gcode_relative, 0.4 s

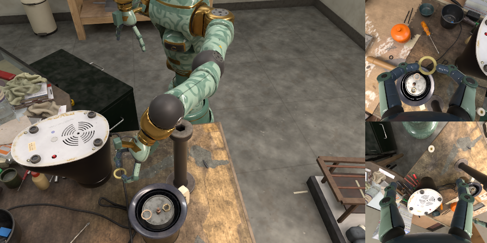R 354 58 377, 0 0 -100, 0 100 0, 83, tips 0 -50 96, 0 49 97. L 646 293 289, 62 -26 -74, -40 -92 -1, 22, tips 0 18 84, 0 -14 85. Camera 819 582 776, -56 -41 -72, -60 80 1

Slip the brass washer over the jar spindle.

T1 G91 G1 X0.3 Y0.0 Z-0.1
T2 G91 G1 X-20.6 Y37.7 Z-15.7 A-0.2 B0.3 C-1.0 S7.0
